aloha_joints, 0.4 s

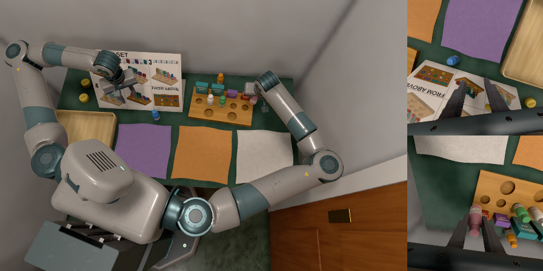R joints 89 53 -86 106 -102 78 -142, 666 -294 133, 31 8 -95, -27 96 -1, 31. L joints 92 50 -79 135 -82 98 -51, 440 218 177, 3 0 -100, -69 73 -2, 44. Torso joints 631. Base. Camera 57 -270 1161, 32 12 -94, 35 -94 0
[1.609, 0.871, -1.377, 2.350, -1.428, 1.711, -0.898, 0.34, 1.552, 0.926, -1.507, 1.851, -1.777, 1.368, -2.478, 0.24, 0.631, 0.000, 0.000, 0.000]

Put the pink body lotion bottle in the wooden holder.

[1.575, 1.210, -1.355, 2.391, -1.420, 1.716, -1.062, 0.37, 1.544, 0.917, -1.522, 1.981, -1.806, 1.311, -2.454, 0.22, 0.631, 0.000, 0.000, 0.000]
